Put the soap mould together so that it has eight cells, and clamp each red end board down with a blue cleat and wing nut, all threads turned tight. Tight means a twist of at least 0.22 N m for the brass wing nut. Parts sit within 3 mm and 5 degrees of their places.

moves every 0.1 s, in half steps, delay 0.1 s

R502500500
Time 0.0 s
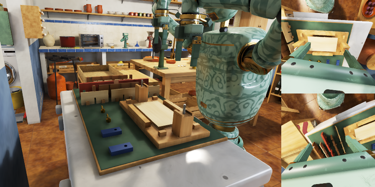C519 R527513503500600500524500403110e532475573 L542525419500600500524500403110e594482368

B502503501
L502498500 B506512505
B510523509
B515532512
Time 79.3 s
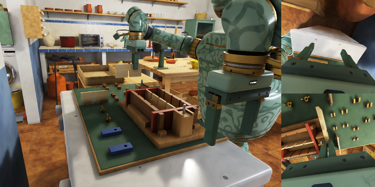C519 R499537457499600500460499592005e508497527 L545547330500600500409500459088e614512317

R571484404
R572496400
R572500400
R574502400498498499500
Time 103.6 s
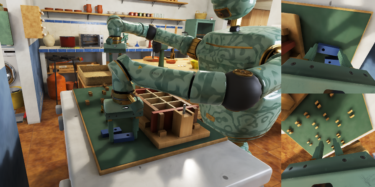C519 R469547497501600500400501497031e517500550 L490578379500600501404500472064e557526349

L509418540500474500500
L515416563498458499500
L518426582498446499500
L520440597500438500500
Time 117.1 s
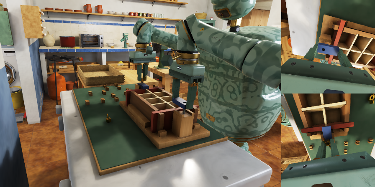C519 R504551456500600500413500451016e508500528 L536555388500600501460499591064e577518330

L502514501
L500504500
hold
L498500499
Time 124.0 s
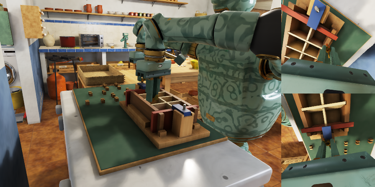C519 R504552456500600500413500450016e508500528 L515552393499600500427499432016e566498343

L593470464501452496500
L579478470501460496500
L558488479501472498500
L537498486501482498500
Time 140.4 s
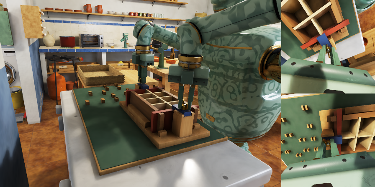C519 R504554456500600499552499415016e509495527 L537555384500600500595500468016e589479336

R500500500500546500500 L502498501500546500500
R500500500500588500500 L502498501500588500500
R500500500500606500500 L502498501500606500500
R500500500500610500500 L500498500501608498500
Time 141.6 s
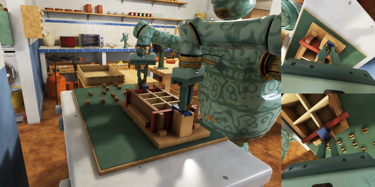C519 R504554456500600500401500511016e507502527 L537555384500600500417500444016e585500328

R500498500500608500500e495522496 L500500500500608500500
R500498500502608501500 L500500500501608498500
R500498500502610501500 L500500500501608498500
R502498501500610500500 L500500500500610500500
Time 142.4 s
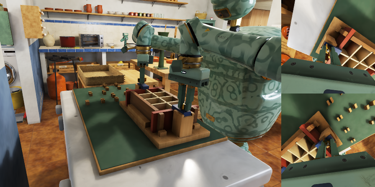C519 R504554456500600500510500599016e506510527 L537555384500600500444500583016e582513327

R500498500502608501500 L501500498500610500500e488540507
R500498500502610499500 L501500498500610500500e493528504
R500498500501610498500 L501500498500608500500e495512505
R500498500500610500500 L501500498498608499500e498502501
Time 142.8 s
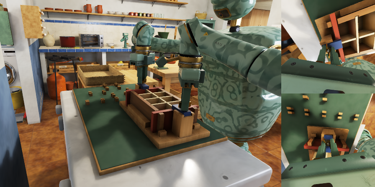C519 R504554456500600500586500550016e505516525 L537555384500600500533500594016e580520328

R500498500500608500500 L501500496498608499500e500496500
R500498500500608500500 L501500496499608498500e500500500
R500498500500608500500 L501500496499610498500e500502500
R500498500501600498500 L501500496498602499500
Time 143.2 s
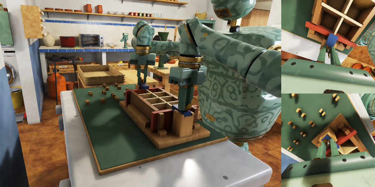C519 R504554456500600500595500470016e504521524 L537555384500600500592500538016e580521328

R500498500501562498500 L501500496498562499500
R500498500500522500500
R500498500500504500500 L499500496498502499500
hold
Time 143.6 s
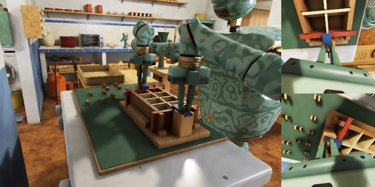C519 R504554456500600500583499444016e504523523 L537555384500600500599500511016e579523329

R500498500500498500535 L499500496498500499535
hold
hold
R502500501500500500500 L502498501500498500500
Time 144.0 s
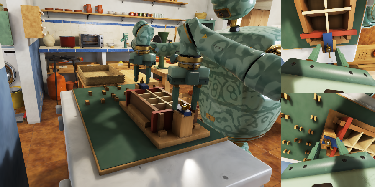C519 R504554455501600500583499445051e504523524 L537555383500600500599500511051e579523329

R501498502500492500500 L503498503500490500500
R502498501500450500500e499494502 L503498503500450500500
R502500501500406500500 L502500501500406500500
R502500501500386500500 L500498500499386502500
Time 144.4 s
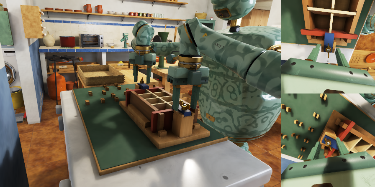C519 R504554456501600500598499479051e504521524 L537555384501600500588500547051e580519328

R502498501500382500500 L502498501499384502500
R502498501498382499500 L504498501500384500500
R502498501498384499500 L502498501500384500500
R500498500499384502500 L500498500499382502500
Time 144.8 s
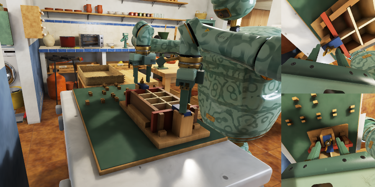C519 R504554456501600500577499563051e505515526 L537555384501600500519500598051e582510327

R500498500499382502500 L502498501499382502500
R502498501500382500500 L502498501500382500500
R501500502498384499500 L502498501500384500500
R499500502498384499500 L501498502499384502500
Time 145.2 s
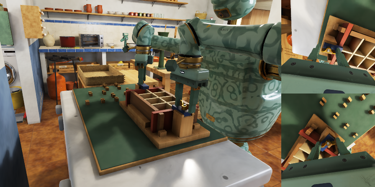C519 R504554456500600501499499600051e506509527 L537555384501600500434500575051e584502328

R500498500500382500500 L501498502499382502500
R502498499499382502500 L502498501500382500500
R502498501498384499500 L500498500500384500500
R499498502498384499500 L499498502500384500500
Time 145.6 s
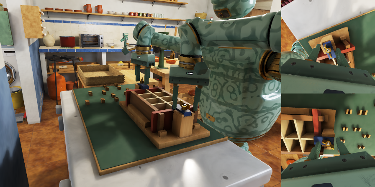C519 R504554456500600501421500561051e507504527 L537555384500600500400500495051e586495329

R500498500498382499500 L501498502500384500500
R502500501500382500500 L502498501500384500500
R502498501499384502500 L502498501500384500500
R502498501498384501500 L502498501500382500500
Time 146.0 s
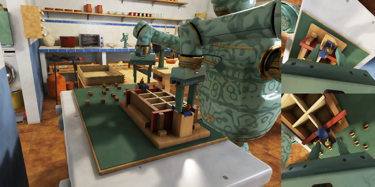C519 R504554456500600500401500487051e507501527 L537555384500600500432500426051e587489331

R500498500498382499500 L502498501498382499500
R500500500500382500500 L502498501500384500500e503470518
R502500501500382500500 L499500502500384500500e502484509
R502498501500382500500 L502500501500382500500e499496504
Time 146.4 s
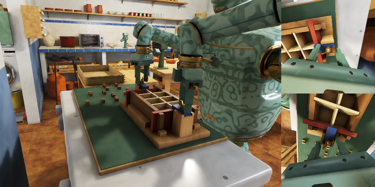C519 R504554456500600500458499409051e508497528 L537555384500600500527500404051e588480335

R502498501500384500500 L502498501500382500500e500500500
R500498500498384499500 L502498501500384500500e501496502
R502500501498390499500 L502500501500390500500
R500498500500432500500 L500498500500432500500
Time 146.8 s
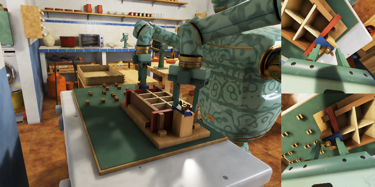C519 R504554456500600499543499410051e509495528 L537555384500600500591500459051e589478337

R500498500500478500500 L500498500500478500500
R502500501
L502500501
R502498501500500500460 L501498502498502499460
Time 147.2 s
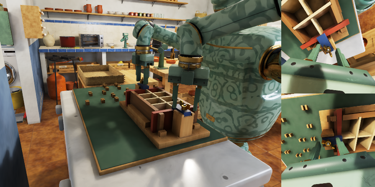C519 R504554456501600499552499415051e509495528 L537555384500600500595500469051e589477337

R502498501500500500460 L502498501498500499460
R500498500500500500461 L500498500500500500460
L502500501500500500479
R502500501500508500500 L502500501500508500500
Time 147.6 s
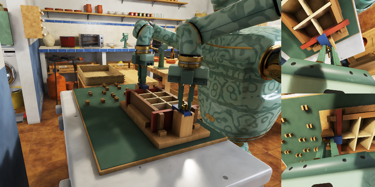C519 R504554455501600499552499415016e509495527 L537555384500600499595500469016e589477338

R502500501500548500500 L502500501500548500500
R502500501502588501500 L502500501502588501500
R500500500502606501500 L502500501502606501500
R500500500500608500500 L500500500500608500500
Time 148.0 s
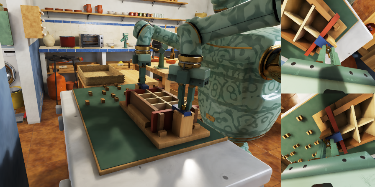C519 R504554455500600500499500400016e509496527 L537555384500600500564500423016e588483334

R499500502500608500500 L500500500500608500500
R499500502500608500500 L500500500502608501500
R500500500500610500500 L500500500502608501500
R500500500502610501500 L500500500500610500500
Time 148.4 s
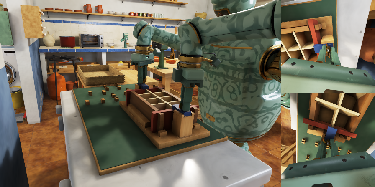C519 R504554455500600499425499434016e508499528 L537555384499600500486500401016e587491330

R499500502502608501500 L500500500500610500500
R501500502500608500500 L500500500500608500500
R501500502500610500500 L500500500500608500500
R501500502500610500500 L500500500501608498500
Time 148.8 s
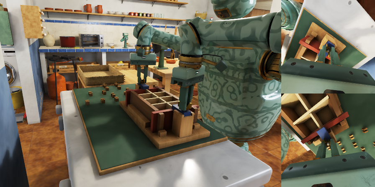C519 R504554455499600500401499510016e507502528 L537555384499600500417500444016e585499328

R501500502502610501500 L500500500501610498500
R501500502502608499500 L500500500500610500500
R502500501501610498500 L502500501500610500500
R502500501500610500500e495526496 L502500501500608500500
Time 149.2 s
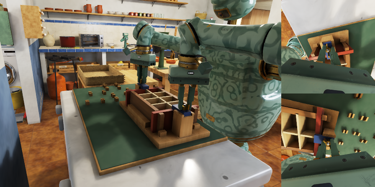C519 R504554456500600500441500581016e506505527 L537555384500600500403500524016e583506327

R501500502502608501500 L502500501500608500500
R501498502502608501500 L502500501500608500500
R501498502500610500500 L502500501501610498500
R502498501501610498500 L502500499501610498500
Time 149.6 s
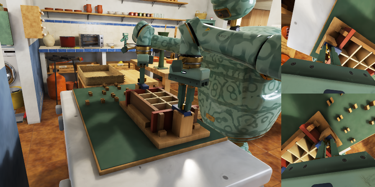C519 R504554456500600500521500598016e505511527 L537555384500600500453500588016e582513327

R502498501501608498500 L502500499500608500500e491542504
R502498501502610501500 L502500499500608500500
R500498500502610501500 L501500498500608500500e493524504
R500498500501610498500 L501500498500610500500e498506501
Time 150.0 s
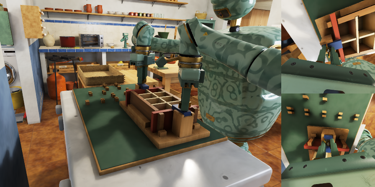C519 R504554456500600500587500550016e505516526 L537555384500600500533500594016e580521328

R500498500501608498500 L501500498500610500500e500498500
R500498500500608500500 L501500496498608499500e502496499
R500498500500608500500 L501500496498608499500
R500498500501602498500 L501500496498602499500
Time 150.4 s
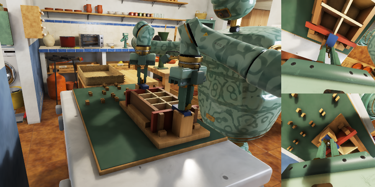C519 R504554456500600500595500470016e504521524 L537555384500600500592500539016e579522328

R500498500501564498500 L501500496498562499500
R500498500500522500500 L499500496498520499500
hold
hold
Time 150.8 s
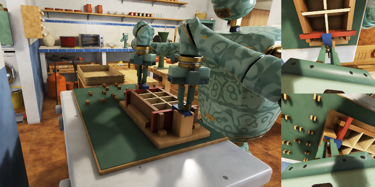C519 R504554456500600500583499444016e504523524 L537555384500600500599500511016e579524329

R500498500500498500535 L499500496498500499535
hold
hold
L501500502500498500500
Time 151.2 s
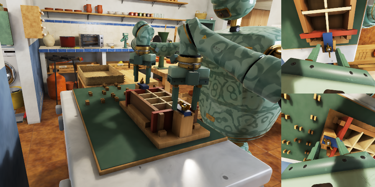C519 R504554455500600500583499445051e504523524 L537555383500600500599500511051e579524329

R502500501500494500500 L501500502500492500500
R502500501500458500500 L502498501500456500500
R502498501500418500500 L502498501500418500500
R502496501500402500500 L504498501499402502500
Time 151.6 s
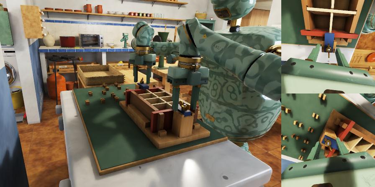C519 R504554456501600500596499474051e504521524 L537555384501600500591500542051e579521328

R502498501500400500500 L502498501499400502500
R502500501498400499500 L502498501500400500500
R500500500498400499500 L502498501500400500500
R499498502499398502500 L502498501499400502500
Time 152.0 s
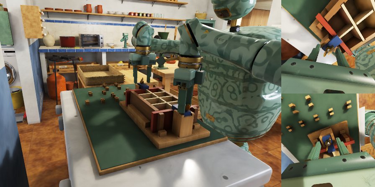C519 R504554456501600500588499548051e505515526 L537555384501600500535500594051e581513327

R502498501499400502500 L502498501499400502500
R502498501500400500500 L502498501499400502500
R502498501500400500500 L500498500500400500500
R502498501498400499500 L500498500500400500500
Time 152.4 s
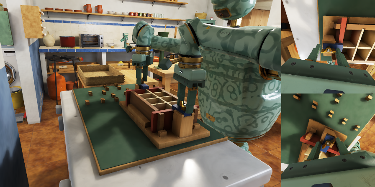C519 R504554456500600501538499593051e505511526 L537555384500600500469500595051e583507327

R500498500498400499500 L501498502499400502500
R499498502499400502500 L501498502499400502500
R502500501499406502500 L502498501500408500500
R502500501500442500500 L502498501500442500500
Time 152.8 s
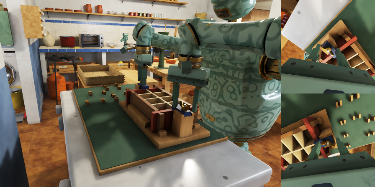C519 R504554456499600501463499593051e506507527 L537555384500600500412500547051e584501328

R500498500500482500500
R500498500500498500500 L502500501500498500500
hold
R502498501500500500460 L500498500500500500460
R502498501500500500460 L500498500500500500460
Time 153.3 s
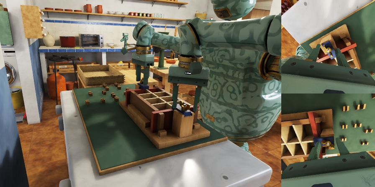C519 R504554456500600501448499585051e506505527 L537555384500600500405500531051e585499328

R502500501500500500460 L502500501500500500461
R499500502500502500492 L502500501
R499500502500508500492 L502500501500508500500
R499500502500544500492e498514501 L502500501500546500500
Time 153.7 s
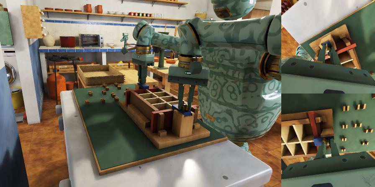C519 R504554456500600501449499586016e506505527 L537555384500600500405500532016e585499328

R500500500500582500500 L502500501500586500500
R500500500500600500500 L502500501500604500500
R499500502500604500500 L502500501501606498500
R499500502500604500500 L502500501501606498500
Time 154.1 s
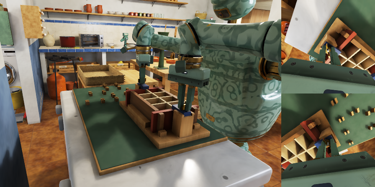C519 R504554456500600500507500600016e506510527 L537555384500600500443500582016e583505328

R499500502502604501500 L502500499500606500500
R499500502502604501500 L502500499500606500500
R500500500502604501500 L502500499501606498500
R499500502500604500500 L501500498501606498500
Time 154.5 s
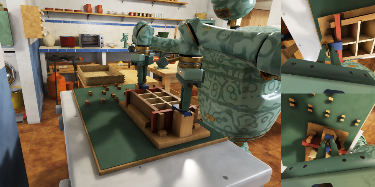C519 R504554456500600500569500572016e505513526 L537555384500600500510500599016e582511327

R499500502500604500500 L501500498500606500500
R499500502501604498500e498530493 L501500498500606500500
R500500500501596498500 L501500496498600499500
R500500500500562500500 L501500498498564499500
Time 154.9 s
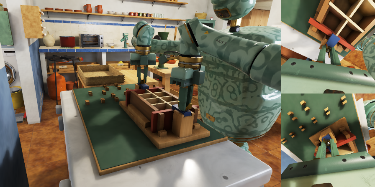C519 R504554456501600500600499494016e504520525 L537555384500600500584500555016e580520328

hold
hold
hold
R500500500500504500539 L501500498500504500539
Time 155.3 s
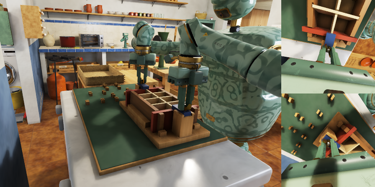C519 R504554456500600499597500478016e504521525 L537555384500600500592500539016e580520328

hold
hold
R502498501
R502488501500502500500 L502488501
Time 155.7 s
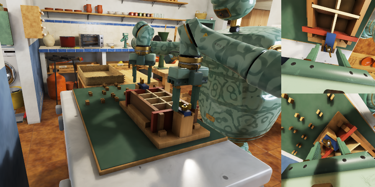C519 R504554456500600499597500476055e504521525 L537555384500600500593500538055e580521328

R502470501 L500472500
R499450504 L501450496
R495432511 L507432491e513436498
R489434526 L512434479
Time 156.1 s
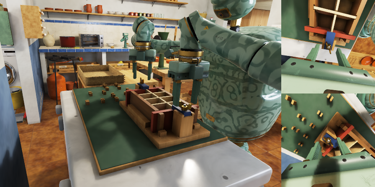C519 R504548456500600499597499475055e504517524 L537549383501600500593500537055e580516328

R481454545502500501500 L522454458
R478476548 L521474454
R484486535 L516486465
R490492520 L510492480
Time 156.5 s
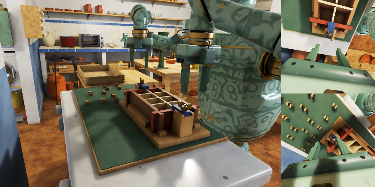C519 R500537465501600500597499475055e507508532 L541538375500600500593500537055e589507324

R497496510
hold
hold
hold
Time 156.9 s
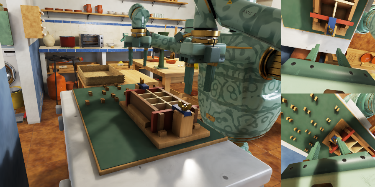C519 R499537467500600500597499475055e508508533 L542538373500600500593500537055e590507324

hold
hold
hold
hold
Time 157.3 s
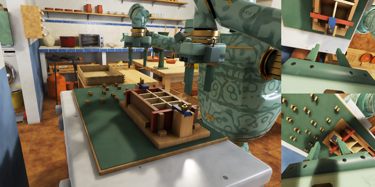C519 R499537467500600500597500475055e508508533 L542538373500600500593500538055e590507324

hold
hold
hold
hold
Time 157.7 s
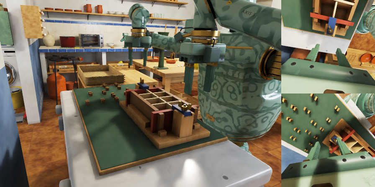C519 R499537467500600500597500475055e508508533 L542538373500600500593500538055e590507324

done
